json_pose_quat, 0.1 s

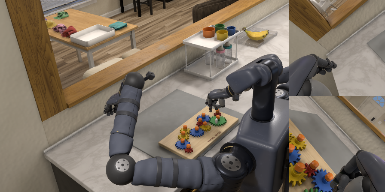R 411 -338 92, 25 7 -97, 93 26 26, 0, tips 21 44 80, 17 48 125, 6 43 75, -10 40 67, -22 39 60. L 539 159 321, 1 0 -100, -99 13 -1, 96, tips 15 12 123, 21 -106 124, 4 -106 125, -13 -107 122, -28 -104 102. Base. Camera -274 999 1109, 55 -66 -52, -80 -59 -10
{"right": {"position": [0.411, -0.338, 0.092], "rotation": [0.078, 0.600, 0.789, 0.106], "gripper": 0.000, "thumb": [0.021, 0.044, 0.080], "index": [0.017, 0.048, 0.125], "middle": [0.006, 0.043, 0.075], "ring": [-0.010, 0.040, 0.067], "little": [-0.022, 0.039, 0.060]}, "left": {"position": [0.539, 0.159, 0.321], "rotation": [0.001, -0.658, 0.753, -0.003], "gripper": 0.096, "thumb": [0.015, 0.012, 0.123], "index": [0.021, -0.106, 0.124], "middle": [0.004, -0.106, 0.125], "ring": [-0.013, -0.107, 0.122], "little": [-0.028, -0.104, 0.102]}, "base": [0.000, 0.000, 0.000]}

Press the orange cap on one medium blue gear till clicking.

{"right": {"position": [0.437, -0.331, 0.089], "rotation": [0.081, 0.610, 0.781, 0.104], "thumb": [0.021, 0.045, 0.080]}, "left": {"position": [0.540, 0.159, 0.320], "rotation": [0.001, -0.658, 0.753, -0.002]}}
